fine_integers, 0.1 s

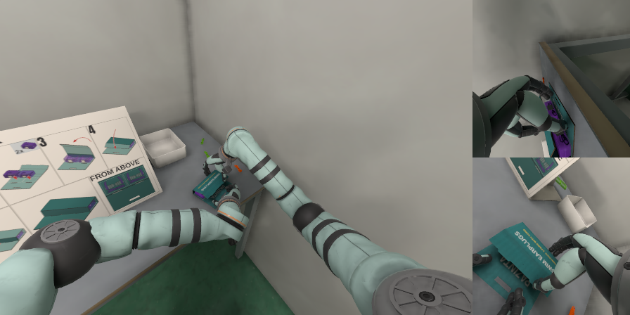R 589 -185 37, -11 -6 -99, 81 58 -12, 61, tips 12 2 104, 17 76 105, 3 76 106. L 514 -184 12, 70 28 -66, -41 91 -5, 54, tips 11 -6 104, 15 -73 105, 3 -73 105. Base. Head -25 31. Camera 184 -39 521, 65 -36 -67, -41 -91 9
58868,-18538,3708,-14043,-27306,1545,6102,1181,227,10408,1736,7583,10528,312,7595,10564,51413,-18368,1201,-5046,22363,1610,5447,1065,-589,10420,1544,-7289,10528,342,-7302,10474,0,0,0,-4368,5395

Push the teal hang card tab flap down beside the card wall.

58805,-18662,2913,-14277,-27762,435,5819,1250,528,10425,1732,7574,10531,353,7608,10517,51432,-18325,825,-5003,22437,1678,5499,1465,-589,10520,1775,-7271,10572,341,-7308,10469,-24,-1,-2,-4345,5396
